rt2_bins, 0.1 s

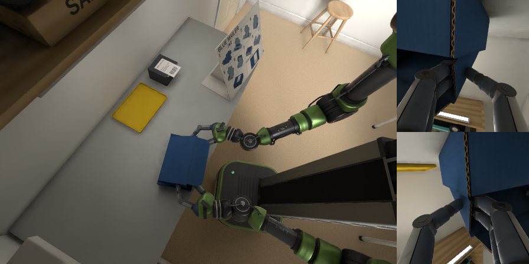R 496 -103 894, 91 37 -17, -38 92 -2, 0, tips 0 -7 144, 12 7 146, -12 7 146. L 507 96 899, 87 -47 -16, 48 88 2, 0, tips 0 10 143, 12 -6 146, -12 -6 145. Base. Camera 492 170 1617, -2 -39 -92, -98 -17 9

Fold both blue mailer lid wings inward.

0 128 128 128 128 128 128 255 128 128 128 128 128 128 128 128 128 128 128 128 128 128 128 250 128 129 128 128 127 128 128 127 128 128 128 128
